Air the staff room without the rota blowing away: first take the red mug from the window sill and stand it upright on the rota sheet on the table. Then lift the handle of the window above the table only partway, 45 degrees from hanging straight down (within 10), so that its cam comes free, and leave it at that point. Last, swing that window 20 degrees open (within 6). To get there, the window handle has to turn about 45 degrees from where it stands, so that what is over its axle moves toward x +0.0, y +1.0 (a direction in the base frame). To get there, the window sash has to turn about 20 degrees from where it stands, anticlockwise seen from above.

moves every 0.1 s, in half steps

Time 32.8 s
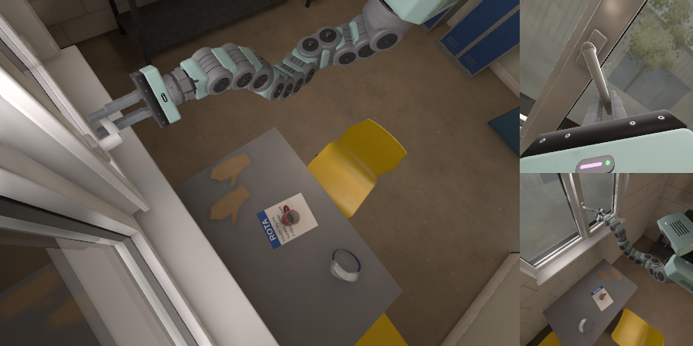C569 R448629306419504442459426553018e542665371

R522540470476496474500
R520534472480496478500
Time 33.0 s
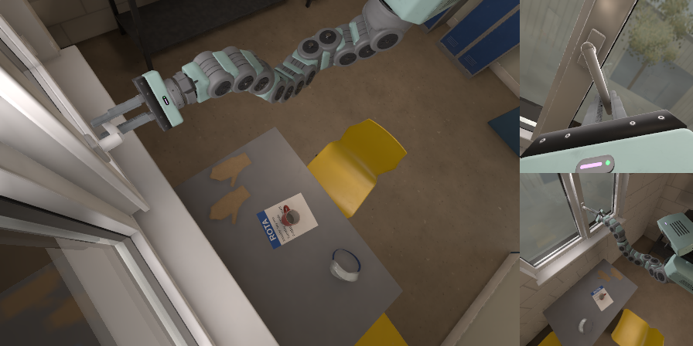C569 R449630305419504442455432558018e542666370

hold
R516524480494496490500
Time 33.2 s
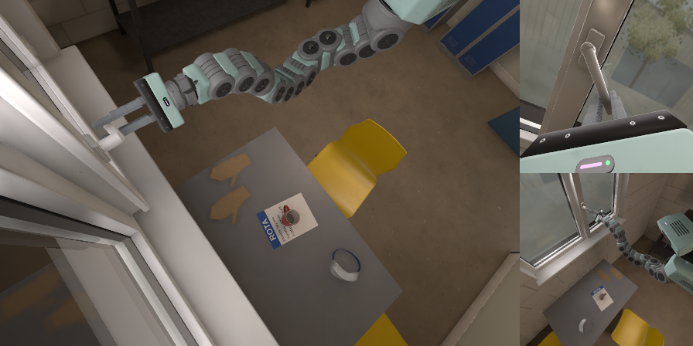C569 R449631305419505442453436561018e543667369

R514522482
hold
R514518484500496494500
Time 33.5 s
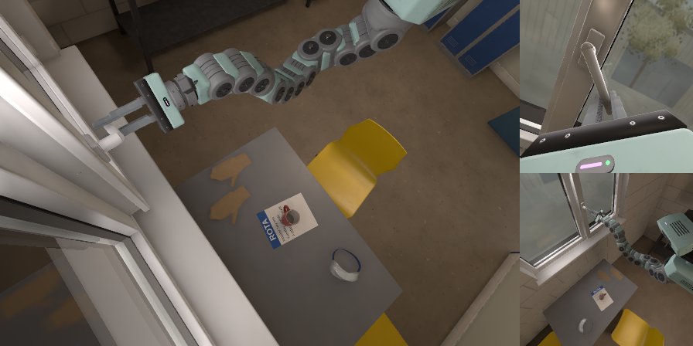C569 R449631305419505442453436561018e543667369

R514510498506494500500
R516502512512492506500
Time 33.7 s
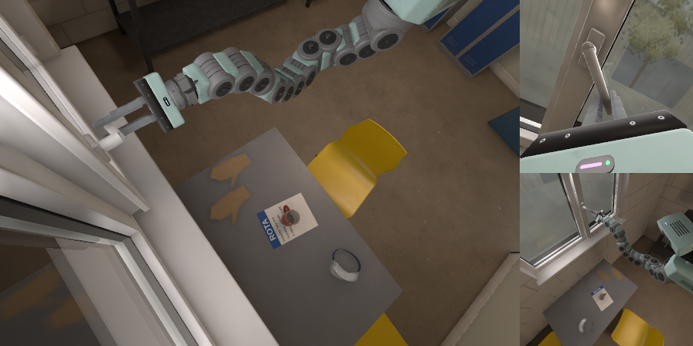C569 R450631305419505441453434559018e543667370

R522500520510490506500
R526500522504490502500
